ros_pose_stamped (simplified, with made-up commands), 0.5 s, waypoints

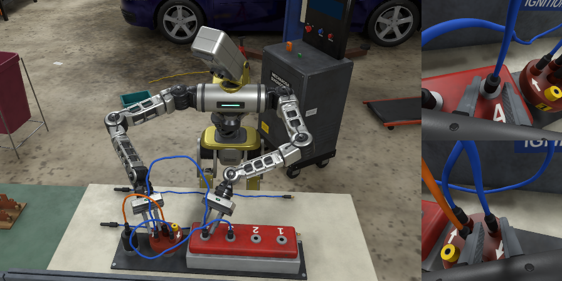R 604 -258 148, 75 35 -56, 43 -90 0, 25. L 592 -71 150, 73 -39 -56, -48 -88 0, 32. Base. Camera 1490 17 1185, -81 -6 -58, -6 100 -2
right_pose: {position: {x: 0.6036, y: -0.2577, z: 0.1483}, orientation: {x: -0.862, y: -0.193, z: -0.457, w: 0.102}}
right_gripper: {position: 0.0246}
left_pose: {position: {x: 0.5917, y: -0.0706, z: 0.1502}, orientation: {x: 0.857, y: -0.217, z: 0.452, w: 0.115}}
left_gripper: {position: 0.0325}
base: {forward: 0.0000, left: 0.0000, turn_left: 0.000}

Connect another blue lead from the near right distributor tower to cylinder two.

right_pose: {position: {x: 0.4938, y: -0.3087, z: 0.1755}, orientation: {x: -0.884, y: -0.292, z: -0.363, w: 0.049}}
right_gripper: {position: 0.0335}
left_pose: {position: {x: 0.4898, y: 0.0038, z: 0.1782}, orientation: {x: 0.874, y: -0.310, z: 0.368, w: 0.070}}
left_gripper: {position: 0.0385}
